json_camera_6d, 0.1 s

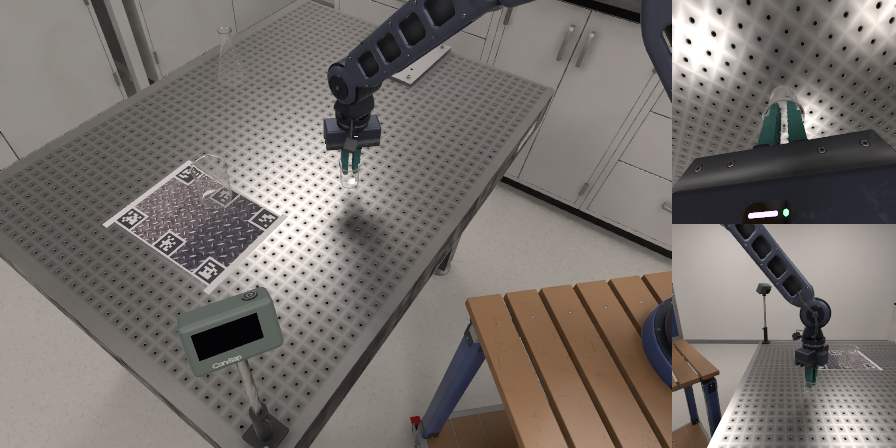R 31 -125 1031, -2 64 77, -99 11 -12, 10. Camera 762, 2 -64 -77
{"arm": {"position": [0.031, -0.125, 1.031], "rotation": [0.159, 0.761, -0.629, -0.987, 0.110, -0.116], "gripper": 0.010}}

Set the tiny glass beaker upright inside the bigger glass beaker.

{"arm": {"position": [0.031, -0.130, 1.025], "rotation": [0.158, 0.761, -0.629, -0.987, 0.109, -0.115], "gripper": 0.012}}
